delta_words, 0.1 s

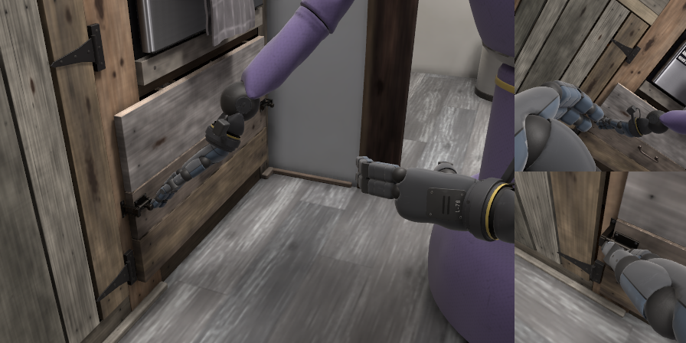R -113 511 860, 12 86 -50, -92 28 27, 26, tips 52 88 63, 26 130 85, 7 130 85. L 176 314 609, -5 24 97, 100 1 5, 83, tips 17 11 104, 26 -92 107, 7 -92 107. Camera 629, -1 46 89, 100 2 0

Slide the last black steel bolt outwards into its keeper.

R left 3 up 4 near 8 tipaway 1 close 1t500500500i500501499m499500500 L right 0 tipaway 0
